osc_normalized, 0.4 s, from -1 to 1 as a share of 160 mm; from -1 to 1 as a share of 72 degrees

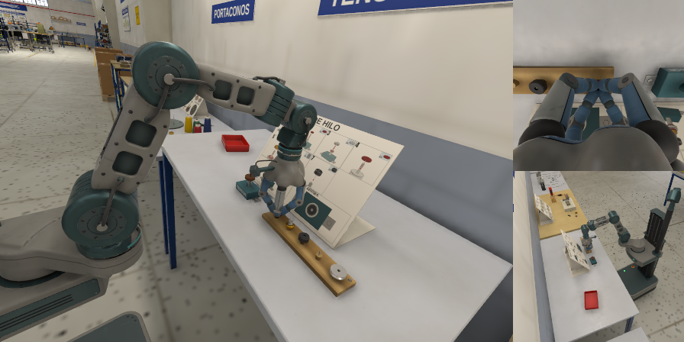R 565 -210 40, 0 0 -100, 80 61 0, 5, tips 0 -13 156, 12 0 156, 0 12 156, -12 0 155. Base. Camera 141 -557 415, 61 66 -44, 77 -63 12

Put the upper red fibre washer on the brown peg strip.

[0.000, 0.000, 0.066, 0.000, 0.000, 0.000, 0.40, 0.000, -0.187, 0.056, 0.235, 0.000, 0.090, 0.000, 0.240, 0.095, -0.234, 0.000, 0.090, 0.000, 0.000, 0.000]
